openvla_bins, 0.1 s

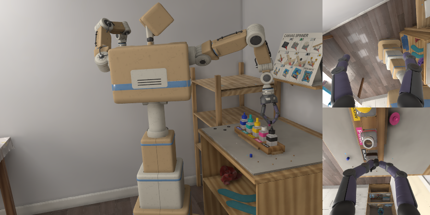R 598 75 1613, 11 99 4, 99 -11 9, 8, tips 0 -13 146, 0 12 146. L -264 -284 2142, 8 97 24, 99 -4 -15, 126, tips 0 75 146, 0 -74 147. Base. Camera 679, -8 -97 -24

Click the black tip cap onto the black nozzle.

126 129 119 128 132 130 0 128 127 129 128 129 128 128 128 128 128 128 128 255 128 128 128 128 128 128 128 128 128
